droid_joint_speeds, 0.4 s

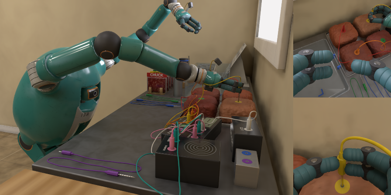R joints 141 37 -122 70 26 -29 -158, 828 -3 141, 93 27 -26, 29 -96 2, 4, tips 0 -12 130, 12 9 131, -12 10 131. L joints 146 91 -75 88 -72 76 -83, 598 289 349, 66 -35 -67, -47 -88 0, 22, tips 0 20 130, 12 -19 131, -12 -20 131. Torso joints 346. Base. Camera 803 -980 346, -34 91 -26, 94 34 -1

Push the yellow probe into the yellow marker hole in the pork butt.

[-0.04, 0.00, 0.02, 0.00, -0.05, -0.02, 0.03, 1.00, 0.000, 0.000, 0.000, 0.000, 0.000, 0.000, 0.000, 0.000, 0.000, 0.00, 0.00, 0.00, 0.00, 0.00, 0.00, 0.00, 0.83, 0.000, 0.000, 0.000, 0.000, 0.000, 0.000, 0.000, 0.000, 0.000, 0.000, 0.000, 0.000, 0.000]
